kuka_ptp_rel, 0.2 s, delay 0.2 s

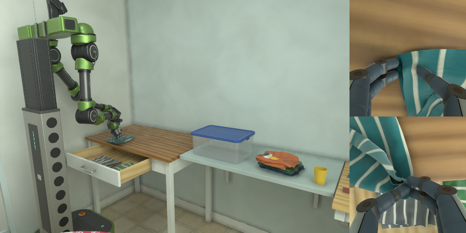R joints -23 -12 100 37 -59 95, 427 -27 852, 33 3 -94, 1 -100 -3, 0, tips 0 -5 141, 12 7 144, -12 7 144. L joints 7 30 37 46 -77 69, 607 198 798, 2 -8 -100, 4 -100 8, 29, tips 0 23 145, 12 -23 146, -12 -23 146. Torso joints 744. Base. Camera -812 -1598 1400, 77 61 -20, 62 -79 -2

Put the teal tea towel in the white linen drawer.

R: PTP_REL {A1 -0.05, A2 -0.10, A3 0.11, A4 -0.03, A5 0.05, A6 0.04}
L: PTP_REL {A1 0.00, A2 -0.02, A3 -0.11, A4 0.41, A5 -0.08, A6 -0.17}
L: GRIP(0.3)
L: SET_thumb({thumb_x 0.0, thumb_y -7.3, thumb_z -3.4})
L: SET_index({index_x 0.0, index_y 8.0, index_z -2.6})
L: SET_middle({middle_x 0.0, middle_y 7.1, middle_z -2.7})
